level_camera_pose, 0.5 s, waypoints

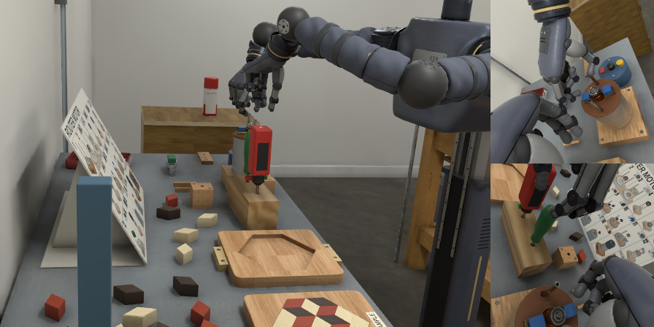R 36 307 1513, 9 100 3, -55 8 -83, 21, tips 17 22 109, 16 73 111, 6 43 77, -10 40 66, -21 39 60. L 67 251 1380, 0 100 0, 53 0 -85, 29, tips 15 -25 125, 24 -69 126, 6 -69 126, -10 -40 66, -21 -39 60. Base. Camera 509, 2 28 96, 100 -7 0
R509577628509600503445508417021t500500500i500500500m500500500r500500500l500500500 L517563595500600500553500415029t500500500i500500500m500500500r500500500l500500500 B500500500

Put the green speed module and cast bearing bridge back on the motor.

R509577628509600503445508417096t499467515i507533513m500560548l500499500 Ll501500500
